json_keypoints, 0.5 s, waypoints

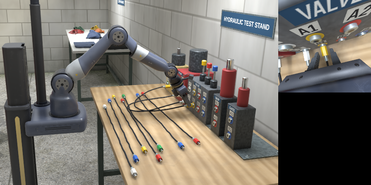R 732 -46 75, 50 1 -87, 1 -100 0, 36. Base. Camera 48 -1688 694, 23 92 -30, 97 -23 2
{"arm": {"points": [672.3, -47.1, 178.9, 731.9, -18.3, 75.0, 732.7, -74.3, 75.0]}, "base": [0.0, 0.0, 0.000]}

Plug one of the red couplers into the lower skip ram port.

{"arm": {"points": [624.6, -78.8, 219.1, 687.3, -60.1, 114.7, 678.8, -115.5, 114.7]}, "base": [1.0, 0.0, 0.000]}
